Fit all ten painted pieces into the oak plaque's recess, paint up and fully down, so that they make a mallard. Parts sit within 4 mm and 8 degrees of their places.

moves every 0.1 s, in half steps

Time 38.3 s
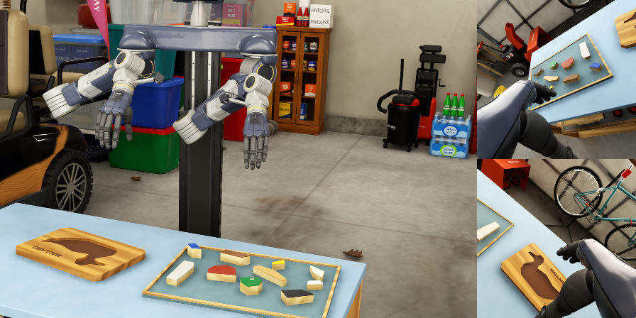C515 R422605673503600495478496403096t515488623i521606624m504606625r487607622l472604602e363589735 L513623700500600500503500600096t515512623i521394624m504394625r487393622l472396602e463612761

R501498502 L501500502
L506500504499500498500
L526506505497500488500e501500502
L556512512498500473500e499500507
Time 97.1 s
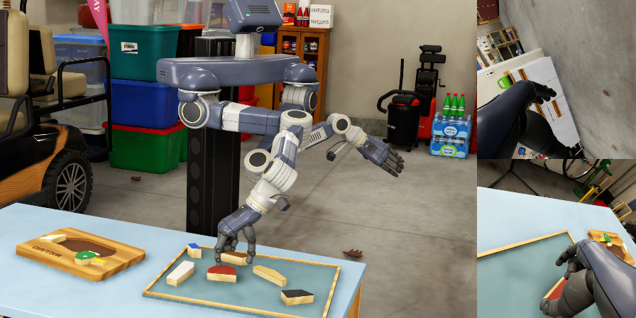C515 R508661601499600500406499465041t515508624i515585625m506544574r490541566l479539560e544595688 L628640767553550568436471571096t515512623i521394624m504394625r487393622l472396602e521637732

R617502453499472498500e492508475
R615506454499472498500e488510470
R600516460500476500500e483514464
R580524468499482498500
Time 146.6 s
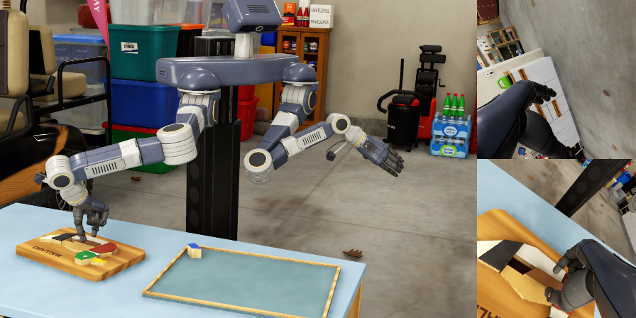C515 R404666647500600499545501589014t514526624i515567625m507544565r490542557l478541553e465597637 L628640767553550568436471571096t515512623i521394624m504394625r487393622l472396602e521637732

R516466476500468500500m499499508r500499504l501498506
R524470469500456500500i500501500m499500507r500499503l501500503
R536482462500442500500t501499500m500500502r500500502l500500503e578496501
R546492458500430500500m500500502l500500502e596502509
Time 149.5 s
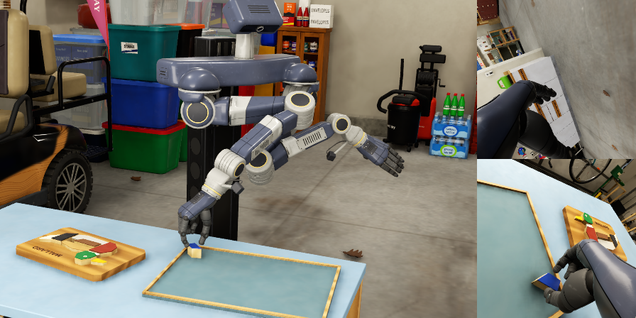C515 R476670649500600500413500451016t515525624i515569625m506543574r490541566l478539560e548586713 L628640767553550568436471571096t515512623i521394624m504394625r487393622l472396602e521637732

R499512503
R498506501
R498504501
hold
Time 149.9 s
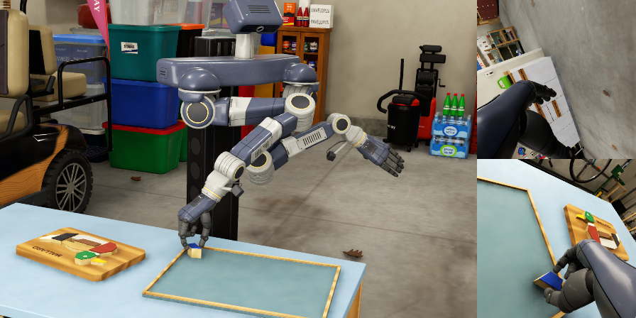C515 R476671649500600500413500451016t515525624i515569625m506543574r490541566l478539560e548588713 L628640767553550568436471571096t515512623i521394624m504394625r487393622l472396602e521637732

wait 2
Rt500507500i500493500
Rt500501500i500499500
Rt500506499i500495499m500500498r500500498l500501498
Rt500503500i500496500m499500500r500499500l500501500
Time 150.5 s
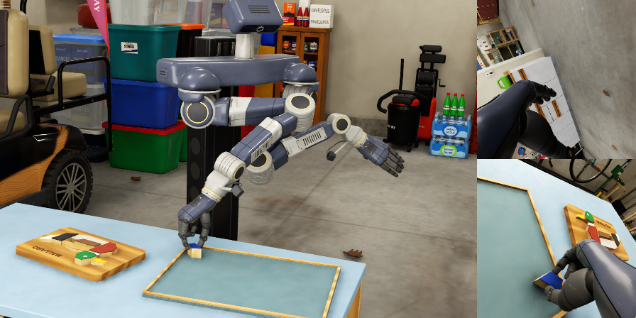C515 R476671649500600500413500451010t515529624i515565625m506543573r490541565l478539559e548588713 L628640767553550568436471571096t515512623i521394624m504394625r487393622l472396602e521637732

Rt500503501i500497501
Rt500499500i500501500m500500501r500500501
Rt500504498i501496498m500500499r500501499l501500499
Rt501509497i502491497m501500497r500500497l501500497
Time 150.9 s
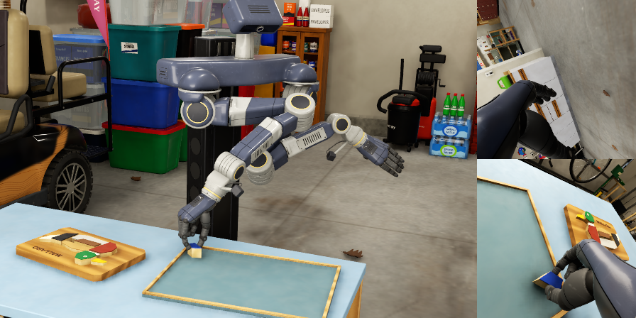C515 R476671649500600500413500451009t515529624i516564625m506543574r490540566l478540559e548588713 L628640767553550568436471571096t515512623i521394624m504394625r487393622l472396602e521637732

R498492501t501511497i501490497r500500497
R498478501i501490497m500500497r500500497l501500497
R490468497500498500500t501511497m500500497r500500497
R472462490500496500500i501490497m500500497r500500497l500500498
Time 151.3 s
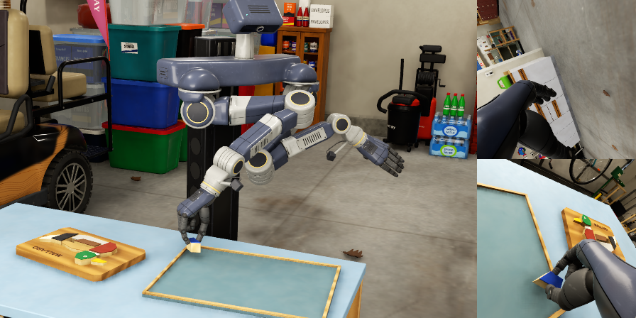C515 R475666648500600500413500450007t515531623i516563625m507543569r490540562l479540556e548585713 L629640767553550568436471571096t515512623i521394624m504394625r487393622l472396602e521637732

R447462480500494500500m500500497r500500497l500500498
R419464470500490500500m500500497r500500497l500500498
R395474465500486500500
R377486461500482500500m500500497r500501498l500501498
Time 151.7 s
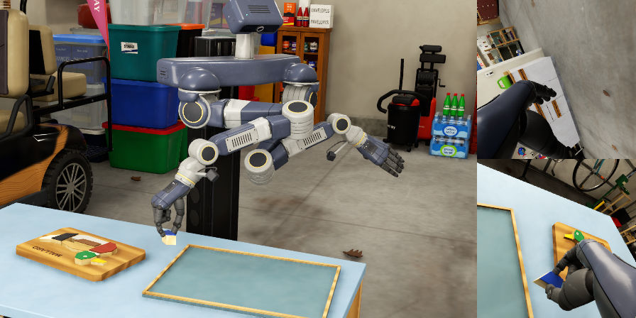C515 R456660641501600500417500444007t515531623i515563625m507543566r490540559l479540553e546590692 L629641767553550568436471571096t515512623i521394624m504394625r487393622l472396602e521637732

R367494465500480500500
R365496475500478500500e390586346
R370498488500476500500m500501498r500501499l500501499e371568367
R377500500498478501500e360554393
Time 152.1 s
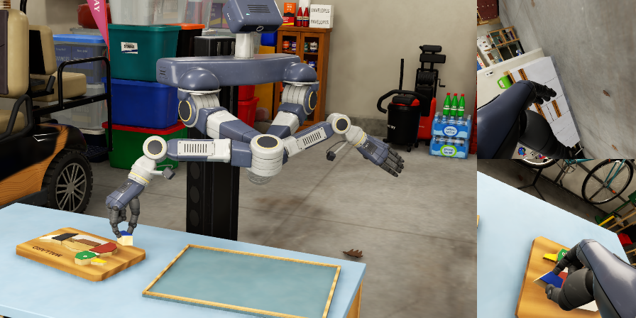C515 R427659636501600501428501431007t515531623i515563625m507544563r490541557l478541552e523608659 L628640767553550568436471571096t515512623i521394624m504394625r487393622l472396602e521637732

R384500512498478501500e360542416
R396500525498478501500r499501499e362532437
R404500539500478500500e365526455
R413498550500480500500e366520472
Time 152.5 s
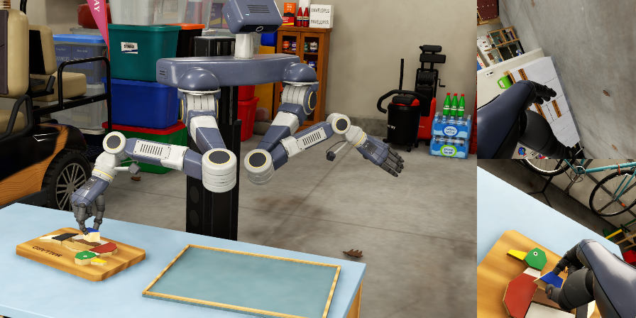C515 R404659642500600501440501420008t515531623i515563625m507544563r490542556l478542551e492616644 L628640767553550568436471571096t515512623i521394624m504394625r487393622l472396602e521637732

R424500557498480501500e376514486
R439506557498484501500e396514499
R456510552500488500500e421514506
R473514539500490500500e447512508
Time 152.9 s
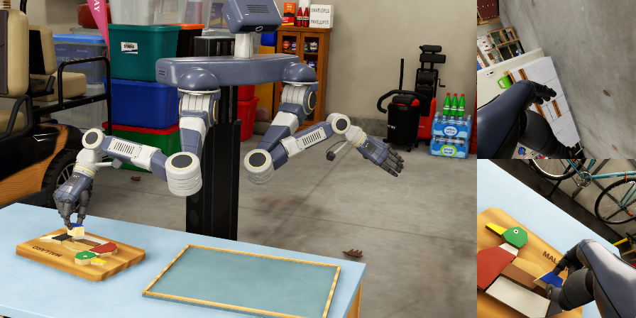C515 R392661653500600500450501413008t515531623i515563625m507544563r490542556l478542551e469619643 L628640767553550568436471571096t515512623i521394624m504394625r487393622l472396602e521637732

R484514526
hold
R500502504
hold
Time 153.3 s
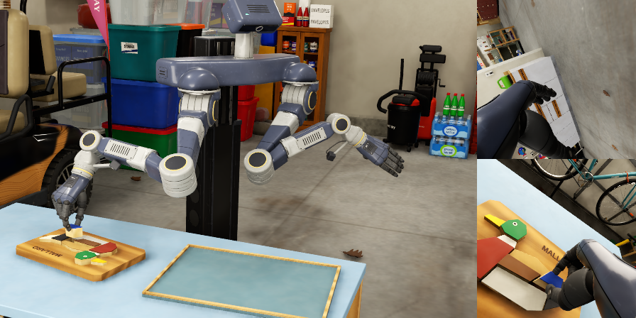C515 R391663655500600500451500413008t515531623i515563625m507544563r490542556l478542551e465620644 L628640767553550568436471571096t515512623i521394624m504394625r487393622l472396602e521637732

hold
R501500502498498501500
R498502501
R499506503
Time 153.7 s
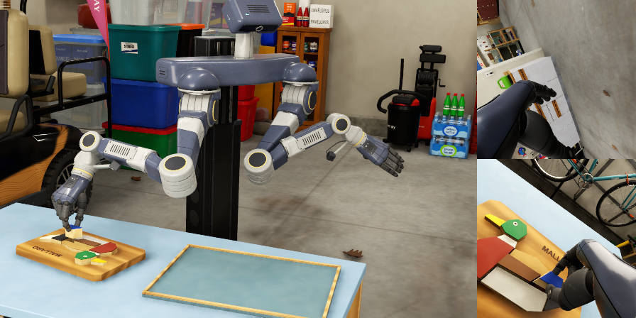C515 R391663655500600500452500412008t515531623i515563625m507544563r490542556l478542551e465621644 L628640767553550568436471571096t515512623i521394624m504394625r487393622l472396602e521637732

R501510502
R501514502
R501518502
R501520502501500502500
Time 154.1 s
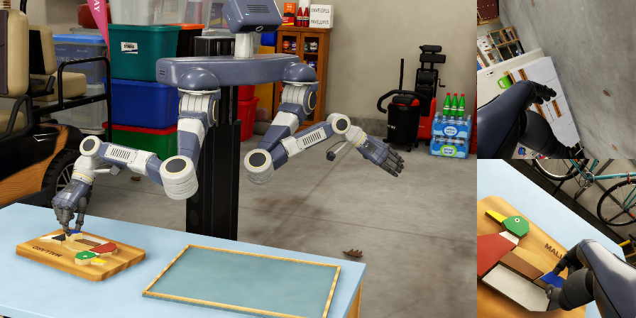C515 R391667655500600500452500412008t515531623i515563625m507544563r490542556l478542551e466622645 L628640767553550568436471571096t515512623i521394624m504394625r487393622l472396602e521637732

R501520502
R500516504
R500512504
hold
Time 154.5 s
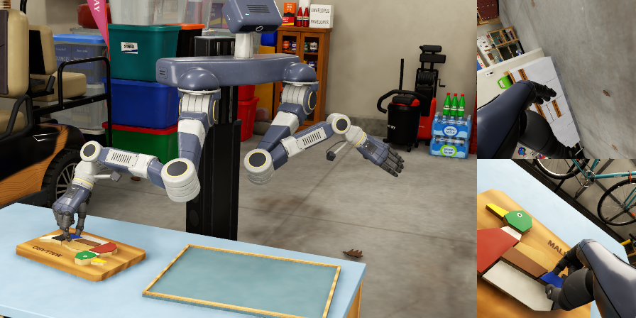C515 R391671655499600500452500412008t515531623i515563625m507544563r490542556l478542551e467624646 L628640767553550568436471571096t515512623i521394624m504394625r487393622l472396602e521637732

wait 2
Rt500508498i501492498r500501500
R499498503t500503499i500497499
Rt500499500i500501500r500499500
Rt500498500i500502500r500499500
R501490502t500497500i500503500
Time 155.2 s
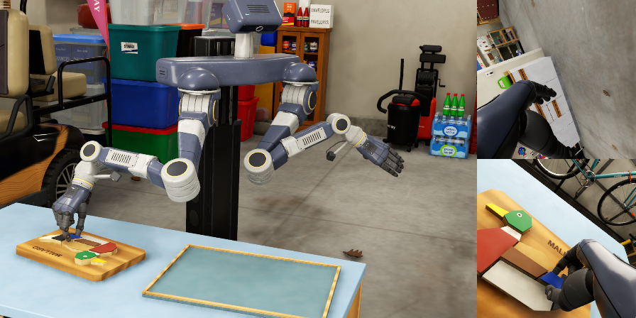C515 R391670655499600500452500412010t515529624i515564625m507544563r490542556l478542551e467624646 L628640767553550568436471571096t515512623i521394624m504394625r487393622l472396602e521637732

R501482502t500496500i500504500e497488493
R506468498t500487500i500513500m500499505r500499504l500499501e500480489
R511454489498498501500t500480501i500520501m500498507l501498505
R526442474495492504500t500480501i500519501m500499509r500499507l500499504
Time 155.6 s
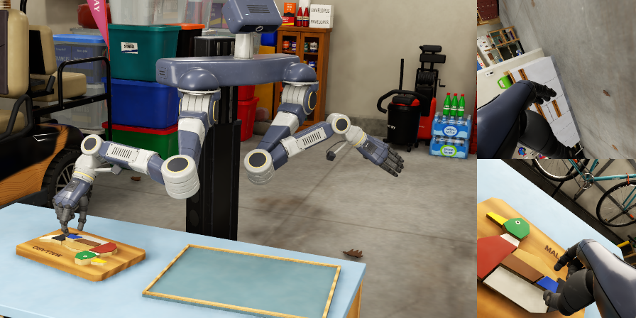C515 R392664653499600499453499412028t515517624i515577625m507543567r490541559l478540553e467621644 L628640767553550568436471571096t515512623i521394624m504394625r487393622l472396602e521637732

R540438460493488509500i500512500l500499503
R557434443486484514500m499501504r500500504l500500502e572478491
R569434431481480518500r500500502e588474495
R574436427478478520500m500500502r500500502l501500502e597482504
